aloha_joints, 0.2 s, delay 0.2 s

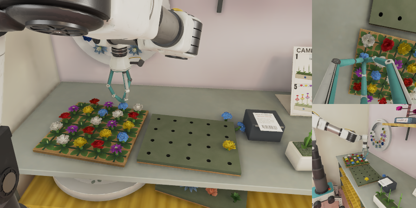R joints 65 25 -83 77 68 -80 -102, 641 -114 73, 0 1 -100, -91 42 0, 1, tips 0 -8 197, 5 3 196, -5 3 196. Torso joints 460. Base. Camera -250 -329 604, 85 7 -52, 9 -100 1
[1.127, 0.429, -1.454, 1.346, 1.189, -1.405, -1.781, 0.00, 0.000, -0.008, 0.197, 0.005, 0.003, 0.196, -0.005, 0.003, 0.196, 0.460, 0.000, 0.000, 0.000]

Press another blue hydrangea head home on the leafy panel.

[1.117, 0.422, -1.459, 1.329, 1.183, -1.393, -1.787, 0.07, 0.000, -0.013, 0.199, 0.010, 0.007, 0.199, -0.010, 0.006, 0.199, 0.460, 0.000, 0.000, 0.000]
